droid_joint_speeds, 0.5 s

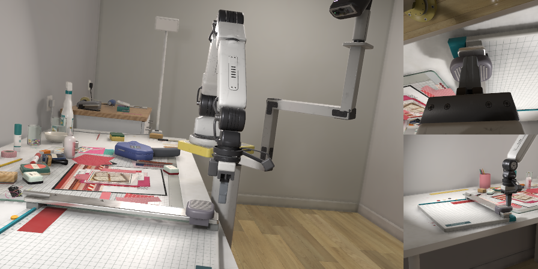R joints -49 35 106 0 38 96, 397 335 960, 0 0 -100, 73 68 0, 0. Camera 1025 853 1209, -71 -69 -13, -70 70 11

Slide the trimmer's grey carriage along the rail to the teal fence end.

[0.11, 0.09, 0.01, 0.00, -0.10, -0.11, 1.00]
